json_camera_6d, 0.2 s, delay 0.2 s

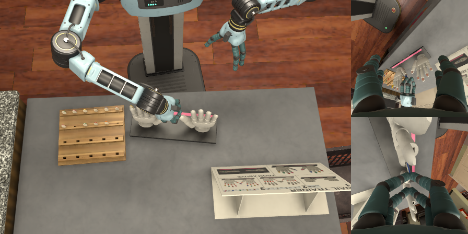R -4 -16 1387, 34 15 93, 13 -99 11, 0, tips 18 -4 129, 19 7 130, -19 4 130, -19 -5 130. L 172 -223 1337, -19 52 84, 71 66 -25, 112, tips 18 66 131, 19 -66 131, -19 -66 131, -19 66 131. Base. Camera 1445, 0 -36 -93
{"right": {"position": [-0.004, -0.016, 1.387], "rotation": [-0.933, -0.083, 0.349, 0.128, -0.986, 0.108], "gripper": 0.000, "thumb": [0.018, -0.004, 0.129], "index": [0.019, 0.007, 0.130], "middle": [-0.019, 0.004, 0.130], "ring": [-0.019, -0.005, 0.130]}, "left": {"position": [0.172, -0.223, 1.337], "rotation": [0.684, -0.543, 0.488, 0.706, 0.662, -0.253], "gripper": 0.112, "thumb": [0.018, 0.066, 0.131], "index": [0.019, -0.066, 0.131], "middle": [-0.019, -0.066, 0.131], "ring": [-0.019, 0.066, 0.131]}, "base": [0.000, 0.000, 0.000]}

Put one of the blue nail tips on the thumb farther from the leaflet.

{"right": {"position": [-0.008, -0.014, 1.392], "rotation": [-0.929, -0.078, 0.362, 0.123, -0.987, 0.104], "gripper": 0.000, "thumb": [0.018, 0.019, 0.114], "index": [0.019, -0.031, 0.098], "middle": [-0.019, -0.034, 0.098], "ring": [-0.019, 0.032, 0.099]}, "left": {"position": [0.171, -0.223, 1.337], "rotation": [0.684, -0.544, 0.486, 0.706, 0.661, -0.254], "gripper": 0.112, "thumb": [0.018, 0.066, 0.131], "index": [0.019, -0.066, 0.131], "middle": [-0.019, -0.066, 0.131], "ring": [-0.019, 0.066, 0.131]}, "base": [0.000, 0.000, 0.000]}
